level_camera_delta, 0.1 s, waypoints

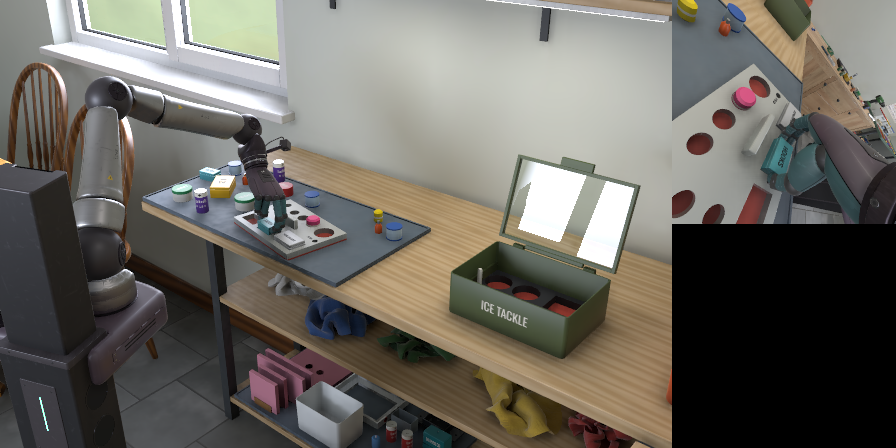R -183 836 1695, -14 98 -11, 60 0 -80, 49, tips 15 13 125, 23 77 126, 7 77 126, -10 43 56, -22 41 51. Base. Camera 879, -1 44 90, 100 2 0

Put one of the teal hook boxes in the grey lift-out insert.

R499500500500500501486t501512498i499494499m500493498r500500500l500500500
